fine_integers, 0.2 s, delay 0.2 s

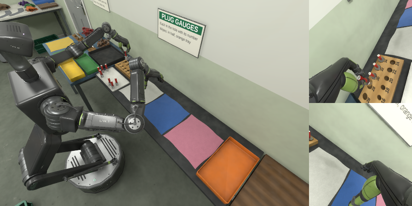R 555 -213 178, 0 0 -100, 100 0 0, 96, tips 15 -12 123, 21 106 124, 4 106 125, -13 107 122, -28 104 102. L 641 243 167, 0 -1 -100, -85 53 0, 5, tips 15 -36 124, 23 -54 125, 6 -59 126, -10 -43 56, -22 -42 51. Base. Camera 123 -766 794, 41 51 -75, 77 -64 -1
55490,-21279,17805,-22201,-22213,30,9600,1493,-1203,12307,2112,10563,12425,394,10632,12533,-1255,10667,12163,-2816,10435,10223,64081,24292,16679,15238,-27422,110,512,1495,-3629,12396,2317,-5411,12503,594,-5870,12584,-997,-4341,5566,-2177,-4183,5112,0,0,0

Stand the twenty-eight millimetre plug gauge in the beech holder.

55477,-21294,17807,-22202,-22215,16,9600,1492,-1200,12307,2112,10562,12425,393,10631,12533,-1256,10666,12164,-2816,10434,10224,66797,26438,12659,15840,-27110,111,0,1529,-5225,11798,2218,-4863,12283,553,-4827,12089,-1037,-4303,5576,-2121,-4143,5148,1,-3,0
